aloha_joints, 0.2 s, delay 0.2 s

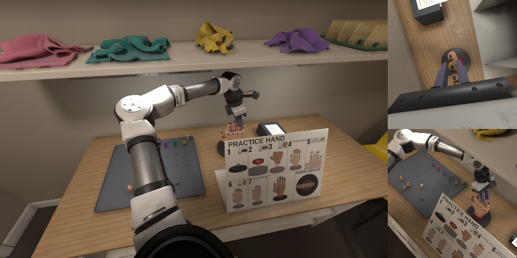R joints -21 104 90 90 67 70 25, 736 -314 199, -2 -37 -93, -100 4 0, 21. Torso joints 631. Base. Camera 252 -13 629, 73 -12 -67, -16 -99 0
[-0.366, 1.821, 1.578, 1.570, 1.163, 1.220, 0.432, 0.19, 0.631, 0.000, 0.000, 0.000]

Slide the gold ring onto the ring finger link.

[-0.365, 1.807, 1.592, 1.576, 1.178, 1.206, 0.431, 0.00, 0.631, 0.000, 0.000, 0.000]
